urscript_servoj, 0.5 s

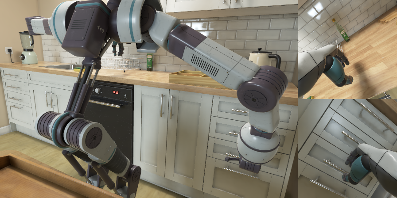R joints 11 67 -39 77 75 45 -3, 495 -641 538, 64 -1 -77, 77 -1 64, 36, tips 21 30 153, 30 86 155, 6 87 155. L joints 137 80 -98 129 70 -71 52, 620 351 1083, 0 0 -100, -100 0 0, 45, tips 21 -25 153, 30 -91 155, 6 -90 154. Torso joints 423. Base. Camera -654 -606 1128, 86 45 -25, 47 -88 3
servoj([0.1978, 1.1676, -0.6883, 1.3453, 1.3138, 0.7904, -0.0576]) # right
rq_move(178) # right
set_thumb([0.021, 0.030, 0.153]) # right
set_index([0.030, 0.086, 0.155]) # right
set_middle([0.006, 0.087, 0.155]) # right
servoj([2.3905, 1.4013, -1.7170, 2.2432, 1.2250, -1.2478, 0.9055]) # left
rq_move(158) # left
set_thumb([0.021, -0.025, 0.153]) # left
set_index([0.030, -0.091, 0.155]) # left
set_middle([0.006, -0.090, 0.154]) # left
set_torso([0.423])
set_base([0.000, 0.000, 0.0000])

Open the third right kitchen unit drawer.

servoj([0.2530, 1.1228, -0.7051, 1.2847, 1.2660, 0.7649, -0.0321]) # right
set_middle([0.006, 0.087, 0.154]) # right
set_middle([0.006, -0.091, 0.154]) # left
